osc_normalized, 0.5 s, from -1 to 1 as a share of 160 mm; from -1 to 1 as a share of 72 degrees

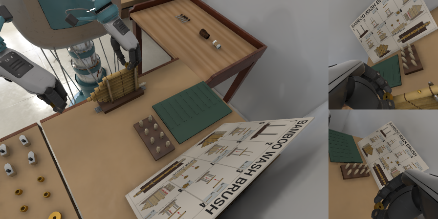R 476 -195 220, 0 0 -100, 87 49 0, 10, tips 16 32 124, 24 56 125, 6 57 125. L 396 40 160, 0 0 -100, -91 -42 0, 10, tips 15 -33 124, 24 -59 125, 6 -57 125. Base. Camera 802 -163 586, -39 39 -84, 60 80 9

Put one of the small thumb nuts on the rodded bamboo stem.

[0.000, 0.000, 0.000, 0.000, 0.000, 0.000, 1.00, 0.000, 0.000, 0.000, 0.003, 0.005, 0.006, 0.000, 0.000, 0.000, -0.006, -0.003, -0.014, 0.000, 0.005, -0.727, 1.00, 0.000, 0.000, 0.000, 0.000, 0.000, 0.000, 0.000, 0.000, 0.000, 0.000, 0.000, 0.000]
